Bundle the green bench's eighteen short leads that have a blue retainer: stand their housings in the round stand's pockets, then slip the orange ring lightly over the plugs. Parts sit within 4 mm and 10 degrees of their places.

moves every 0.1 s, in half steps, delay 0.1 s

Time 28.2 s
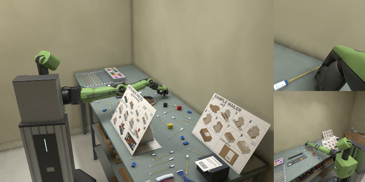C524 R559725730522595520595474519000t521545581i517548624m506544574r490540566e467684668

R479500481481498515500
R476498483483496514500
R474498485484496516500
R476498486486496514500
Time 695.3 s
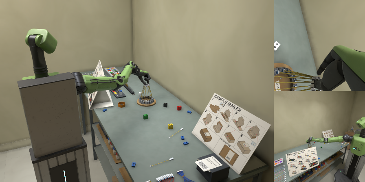C524 R522689709546586479555491583008t515531625i515563626m507544574r490540566e466653628

R500484500
R499484498500502500500
R499476498502504501500
R501470496503506503500
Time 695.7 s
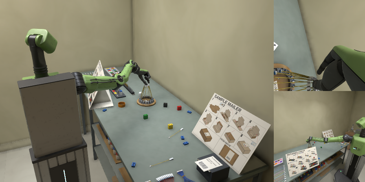C524 R522687709546586479555491583008t515530625i515563626m507544574r490540566e466652628

R506478486507520508500
R509494474513534517500
R512502469517544520500
R511504467517548520500
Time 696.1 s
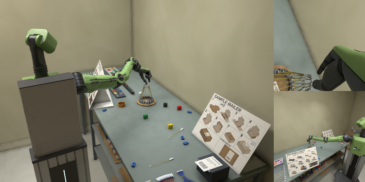C524 R523683706534592479570490571008t515530625i515563626m507544574r490540566e467649628

R508506466516548518500
R507506467514548519500
R507504467513548517500
R508504464513550515500
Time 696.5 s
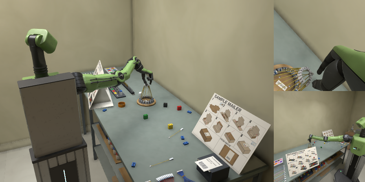C524 R524684699513597481591495541008t515530625i515563626m507544574r490540566e468647629

R506502465512550513500
R504502465512550513500
R504502465512552511500
R504502465511552509500
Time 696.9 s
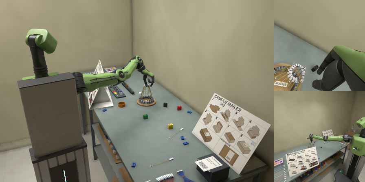C524 R525685692498599489600503504008t515530625i515563626m507544574r490540566e469644629

R502502464509550508500
R500500466509548508500
R501500470506542505500
R501500477503532503500
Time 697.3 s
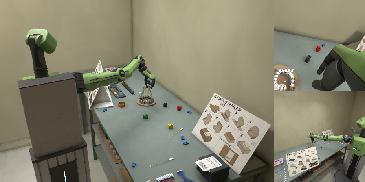C524 R525686686490599497596509472008t515530625i515563626m507544574r490540566e470641629

R498500488502518501500
hold
hold
R499500498
hold
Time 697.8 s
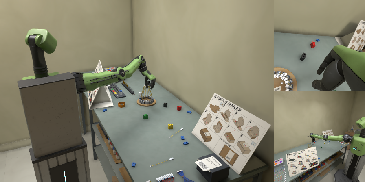C524 R525686683489599501590511458008t515530625i515563626m507544574r490540566e470640629

hold
hold
R500500500500500500500
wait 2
R502496508506506492500t500502500i500499500
R506492519513512481500t500505499i500496499m500500499r500500499
R505490530521518473500t500503500i500497500m500500501r500500499
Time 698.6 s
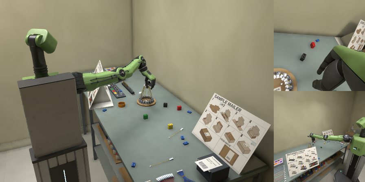C524 R526686684491600503590509457008t515530625i515563626m507544574r490540566e470641629

R502488535527520467500t500504499i500497499m499500500
R495488539533520465500m500500499r500500498
R489490541538518466500t500499500i500500501m499500500r500500501
R481494539540516467500i500501501m500500501r500500501
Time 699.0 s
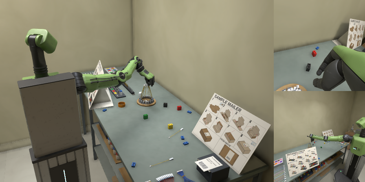C524 R527683692515597521584499445002t515535624i516559625m506544574r490540565e470647627

R475500535541514471500
R477514526532508482500
R484526515522504489500
R492526507
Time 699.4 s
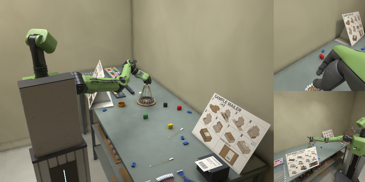C524 R523683700537582543578499437004t515533624i516560626m506544574r490540566e471655623

R497522503
R498520501
R500518500
R500510500
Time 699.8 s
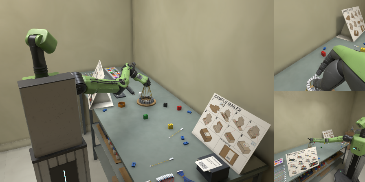C524 R522688701538580547577500437004t515533624i516560626m506544575r490540566e471658622

hold
R501498498
R503498497
R505498496498500501500
